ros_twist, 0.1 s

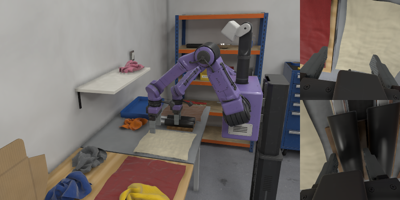R 422 -186 49, 0 0 -100, 0 -100 0, 57. L 469 162 156, 0 0 -100, 0 -100 0, 94. Base. Camera 103 1361 732, 29 -90 -32, -95 -30 -3

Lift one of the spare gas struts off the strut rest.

right_twist: {linear: {x: 0.001, y: 0.003, z: -0.003}, angular: {x: 0.00, y: 0.00, z: 0.00}}
right_gripper: {position: 0.057}
left_twist: {linear: {x: 0.000, y: 0.000, z: 0.000}, angular: {x: 0.00, y: 0.00, z: 0.00}}
left_gripper: {position: 0.094}
cmd_vel: {linear: {x: 0.000, y: 0.000}, angular: {z: 0.00}}
